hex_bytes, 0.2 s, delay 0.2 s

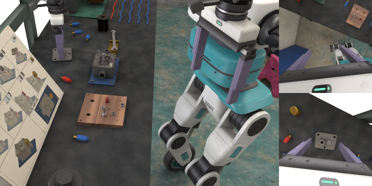R -292 688 1123, 0 100 0, -19 0 98, 121. L 197 422 577, 0 100 0, -44 0 90, 128. Base. Camera 727, 4 63 78, 100 -6 0

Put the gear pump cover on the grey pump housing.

7FE7FF8408008008000D8800800800800800800000800800800
